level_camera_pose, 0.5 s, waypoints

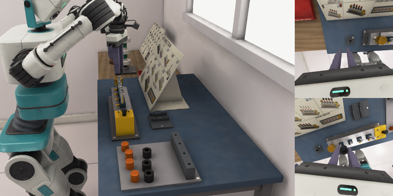R -130 434 1230, 0 100 -1, -27 -1 -96, 31. L -197 448 1489, 0 100 0, 24 0 -97, 21. Base. Camera 627, 0 43 90, 100 1 0
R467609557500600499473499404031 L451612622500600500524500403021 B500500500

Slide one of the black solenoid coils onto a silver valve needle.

R466612561501600500473500404021
